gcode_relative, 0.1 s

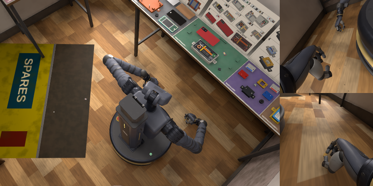R 418 -163 26, -36 24 -90, 55 84 0, 2, tips 18 33 106, 18 58 108, 7 43 69, -10 41 61, -22 41 55. L 341 220 217, -10 -10 -99, -71 71 0, 17, tips 17 -24 106, 17 -70 108, 6 -43 74, -10 -40 66, -21 -39 60. Base. Camera -400 -314 2164, 29 27 -92, 74 -67 4

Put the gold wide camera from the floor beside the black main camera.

T1 G91 G1 X-0.1 Y0.4 Z0.4 A0.0 B0.0 C0.0 S0.2
T2 G91 G1 X0.0 Y0.0 Z0.0 A0.0 B0.0 C0.0 S17.2
